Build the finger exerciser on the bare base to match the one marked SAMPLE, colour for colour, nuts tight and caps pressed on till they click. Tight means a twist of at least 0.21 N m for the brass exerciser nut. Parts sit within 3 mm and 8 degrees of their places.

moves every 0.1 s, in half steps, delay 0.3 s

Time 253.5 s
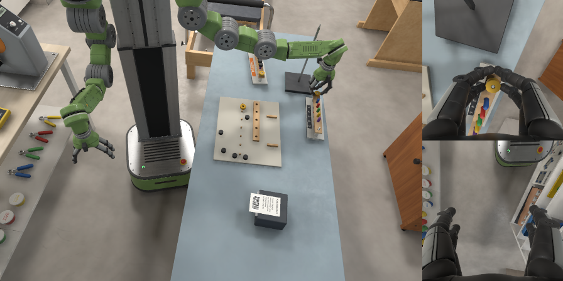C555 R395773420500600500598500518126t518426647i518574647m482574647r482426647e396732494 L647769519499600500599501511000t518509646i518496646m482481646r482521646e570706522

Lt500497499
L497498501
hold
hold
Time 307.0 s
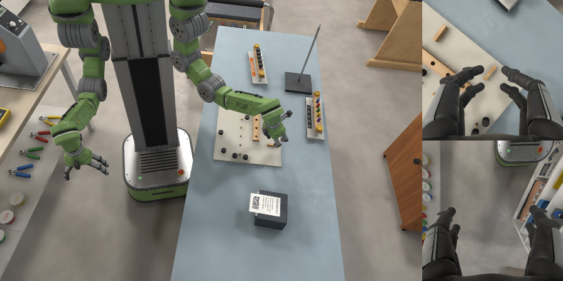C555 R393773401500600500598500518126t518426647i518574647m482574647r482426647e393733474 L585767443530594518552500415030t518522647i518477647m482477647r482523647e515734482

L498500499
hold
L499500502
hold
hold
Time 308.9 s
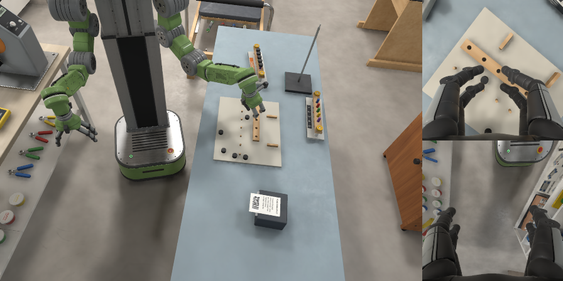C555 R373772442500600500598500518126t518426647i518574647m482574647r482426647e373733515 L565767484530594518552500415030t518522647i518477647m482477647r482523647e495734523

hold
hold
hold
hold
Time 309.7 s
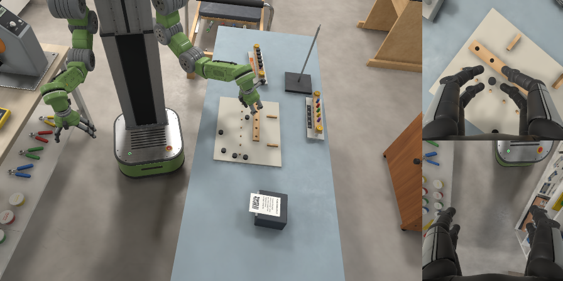C555 R371772445500600500598500518126t518426647i518574647m482574647r482426647e371733519 L563767487530594518552500415030t518522647i518477647m482477647r482523647e493734526

L500532500
L497524501
hold
hold
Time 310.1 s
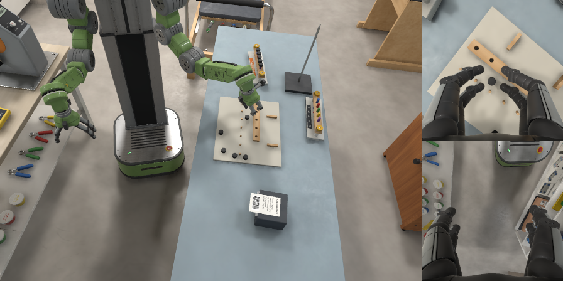C555 R371773445500600500598500518126t518426647i518574647m482574647r482426647e371733519 L564770487529594519553501415030t518522647i518477647m482477647r482523647e493736527

L500500500
hold
L499498502
hold
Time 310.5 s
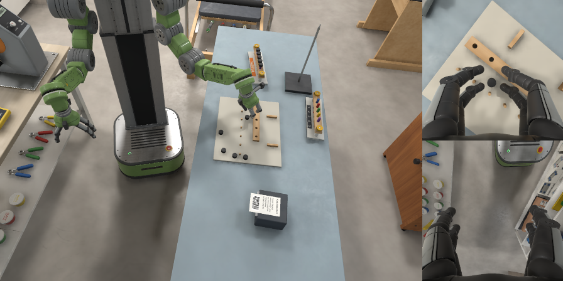C555 R371773445500600500598500518126t518426647i518574647m482574647r482426647e371733519 L564772487529594518552500415030t518522647i518477647m482477647r482523647e493736527

hold
L497516505
L496532507497502501500
L497534505
L499524502
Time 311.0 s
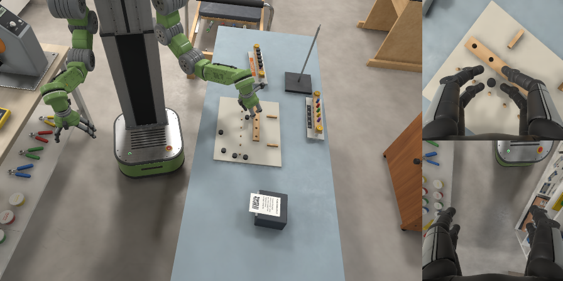C555 R371773445500600500598500518126t518426647i518574647m482574647r482426647e371733519 L564772487530594518552500415030t518522647i518477647m482477647r482523647e492737527

L499514502
hold
hold
Lt500496500i500503500m500503500r500497500
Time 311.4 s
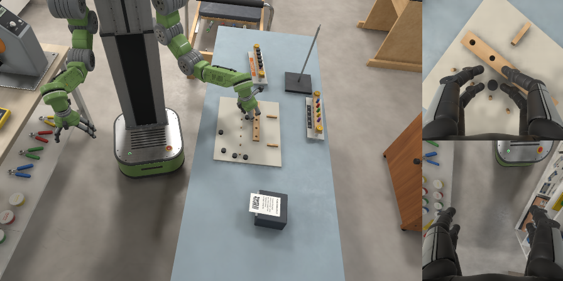C555 R371773445500600500598500518126t518426647i518574647m482574647r482426647e371733518 L563779487529594517552500414030t518522647i518477647m482477647r482523647e491739528

Lt500494500i500505500m500505500r500495500
Lt500494500i500505500
Lt500494500i500505500m500505500r500495500
Lt500494500i500505500m500505500r500495500
Lt500494500i500505500m500505500r500495500
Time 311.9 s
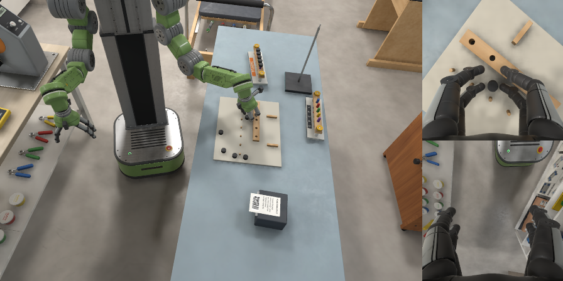C555 R371773445500600500598500518126t518426647i518574647m482574647r482426647e371733518 L563780487529594517552500414022t518518647i518480647m482480647r482520647e491740528

Lt500494500i500505500m500500499r500500499
Lt500494500i500505500
Lt500494500i500505500
Li500505500
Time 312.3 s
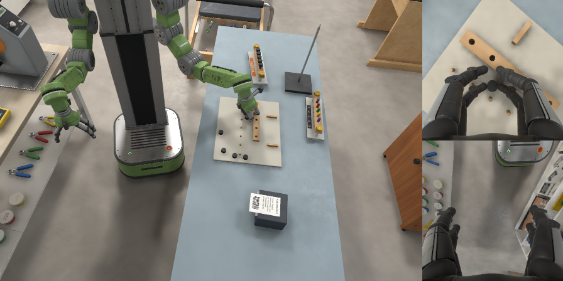C555 R371773445500600500598500518126t518426647i518574647m482574647r482426647e371733518 L563779487529594517552500414011t518512647i518485647m482482647r482517647e491740528

Li500506499m500499500r500501500
Li500506500
Lt500495498i500505498m500504499r500496499
Li500505498m500505499r500495499
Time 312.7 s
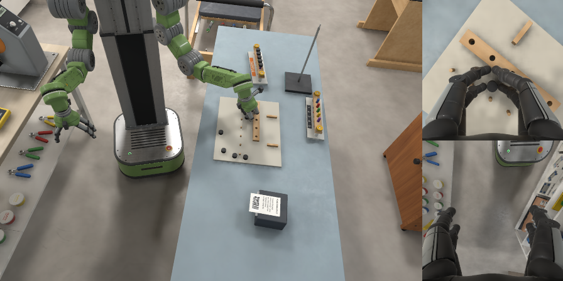C555 R371773445500600500598500518126t518426647i518574647m482574647r482426647e371733518 L563780487529594517552500414000t518505647i518491647m482481646r482518646e491740528

Li500505497m500505499r500495499
Lt500495498
Lm500504499r500496499
L502494501
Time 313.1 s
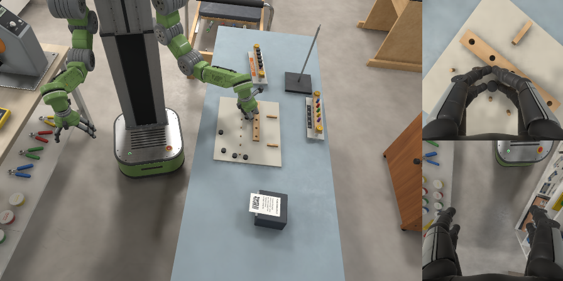C555 R371773445500600500598500518126t518426647i518574647m482574647r482426647e371733518 L563780487529594517552500414000t518504647i518492647m482482646r482517646e491740528

L513474501500498500500
L531452502
L564446501500498500500t500497498i500505498
L590452500500496500500
L603456501500496500500
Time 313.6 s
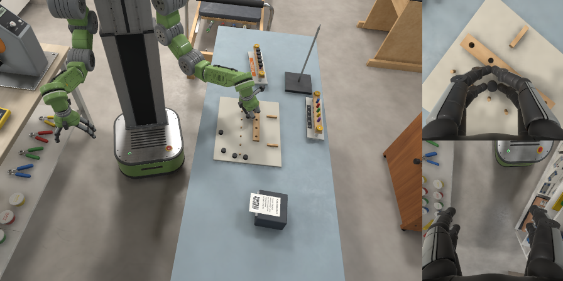C555 R371773445500600500598500518126t518426647i518574647m482574647r482426647e371733518 L567774487529594517552500415000t518504647i518492647m482483646r482517646e494737527

L603456501500496500500
L603454501499496497500i500504498
L602454503499496497500
L600454502499496497500
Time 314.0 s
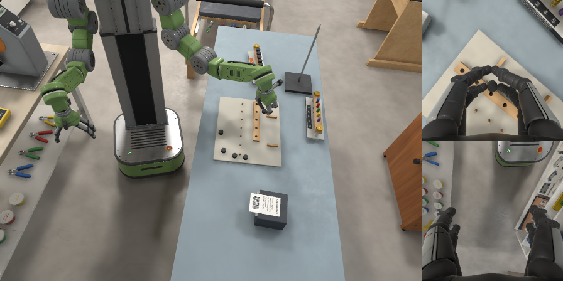C555 R371773445500600500598500518126t518426647i518574647m482574647r482426647e371733519 L588765487528594519555501416000t518504646i518492647m482483646r482517646e511727519

L596456501
L578464500499498497500
L555474501
L527484501t500497498
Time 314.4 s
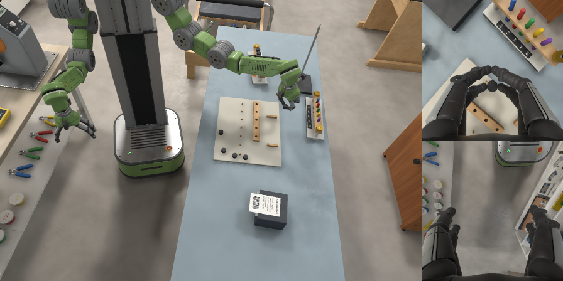C555 R371772445500600500598500518126t518426647i518574647m482574647r482426647e371733519 L610756487527594520558501418000t518504646i518491647m482483646r482517646e528711514

L505492498497500498500
L497498501i500504498
hold
Lt500498499
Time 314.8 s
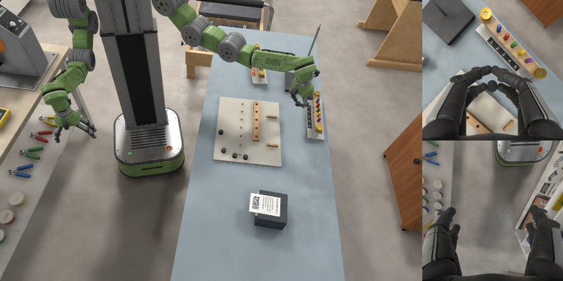C555 R371773445500600500598500518126t518426647i518574647m482574647r482426647e371733519 L617753487527594520558500419000t518504646i518491647m482483646r482517646e534703513

B503504500
B510515500
B518528499
B524538499
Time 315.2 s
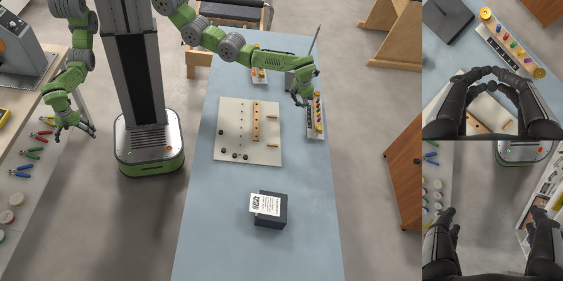C555 R371773445500600500598500518126t518426647i518574647m482574647r482426647e371733519 L617753487527594519558500419000t518504646i518492646m482483646r482517646e534704513

B527542499
B526540499
B521532499
Li500503499 B512519500
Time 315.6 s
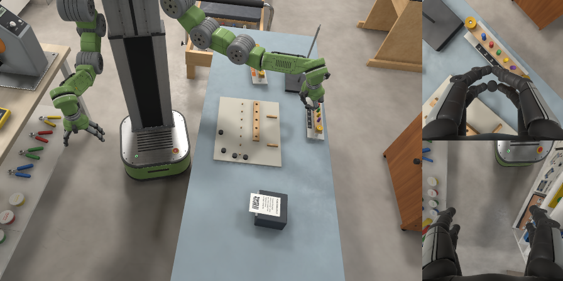C555 R388773438500600500598500518126t518426647i518574647m482574647r482426647e388733512 L634753479528594519558500419000t518504646i518492646m482483646r482517646e550704506

hold
hold
hold
hold
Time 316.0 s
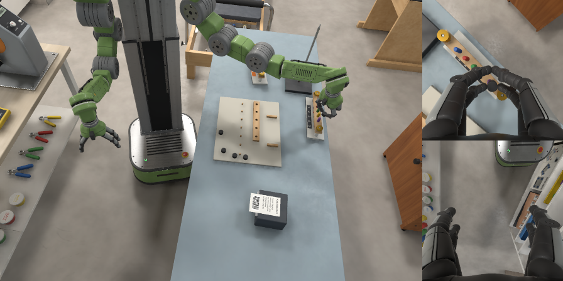C555 R399773433499600500598501518126t518426647i518574647m482574647r482426647e398733508 L646754474527594520558500419000t518504646i518492646m482483646r482517646e560704502

hold
hold
hold
L494494503
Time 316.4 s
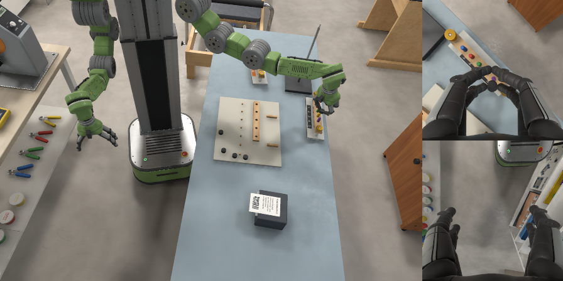C555 R396773435500600500598500518126t518426647i518574647m482574647r482426647e397733508 L643752476528594519558500419000t518504646i518491646m482483646r482517646e560704502

hold
hold
hold
hold
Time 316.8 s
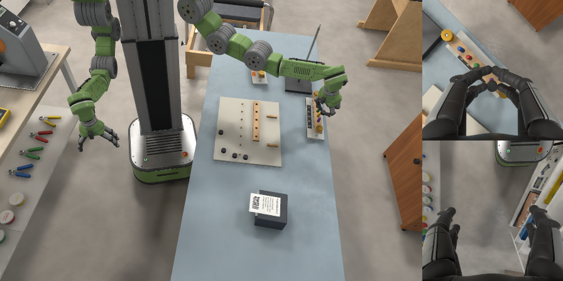C555 R397773434500600500598500518126t518426647i518574647m482574647r482426647e398733508 L644753475527594519558500419000t518504646i518491646m482483646r482517646e560704502

L499518502
L496530502501498498500
L495522502
hold
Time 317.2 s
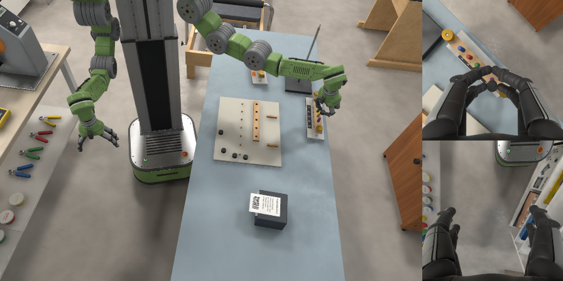C555 R397773434500600500598500518126t518426647i518574647m482574647r482426647e398733508 L644753475528594519558500419000t518504646i518491646m482483646r482517646e560704502

hold
L496498502
hold
hold
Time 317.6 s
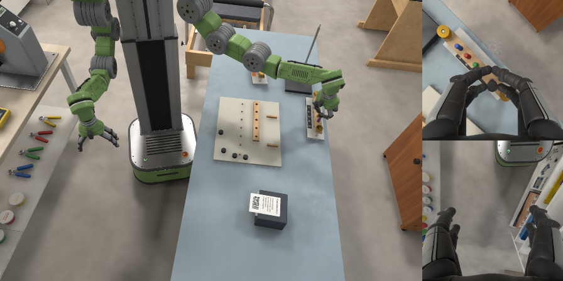C555 R397773434500600500598500518126t518426647i518574647m482574647r482426647e398733508 L643757475528594520559500419000t518504646i518491646m482483646r482517646e560706501

hold
hold
hold
L497494501
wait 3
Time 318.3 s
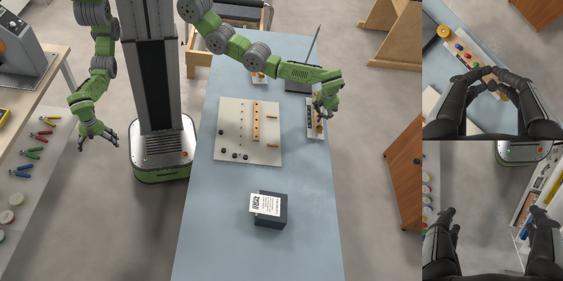C555 R397773434500600500598500518126t518426647i518574647m482574647r482426647e398733508 L643757475528594520559500419000t518504646i518491646m482483646r482517646e559706501

L500512504
L502526505500502500500
L500528504
L498520503
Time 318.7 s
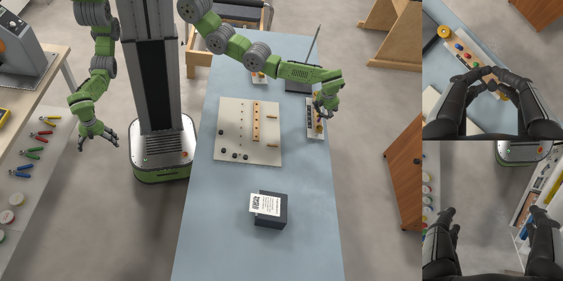C555 R397773434500600500598500518126t518426647i518574647m482574647r482426647e398733508 L643757475528594520559500419000t518504646i518491646m482483646r482517646e560706502

L498510503
hold
hold
hold
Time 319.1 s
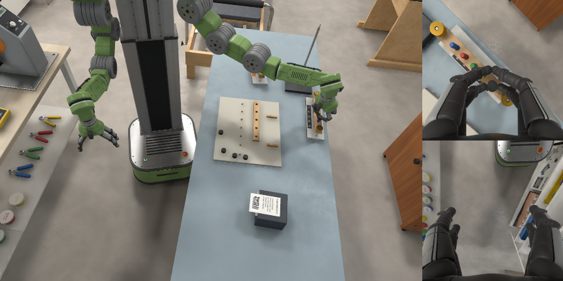C555 R397773434500600500598500518126t518426647i518574647m482574647r482426647e398733508 L644763476528594520558500419000t518504646i518491646m482483646r482517646e560708502

hold
Lt500503499i500499499m500502499r500498499
Lt500512500i500491500m500499500r500501500
Lt500517501i500486501m500497501r500504501
Lt500515501m500496501
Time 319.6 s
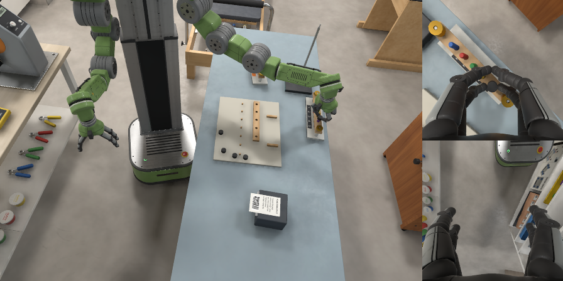C555 R397773434500600500598500518126t518426647i518574647m482574647r482426647e398733508 L644763476528594520558500419000t518505646i518491646m482483646r482517646e560708502

Lt500508500
Lt500502500i500497500
hold
Li500501500
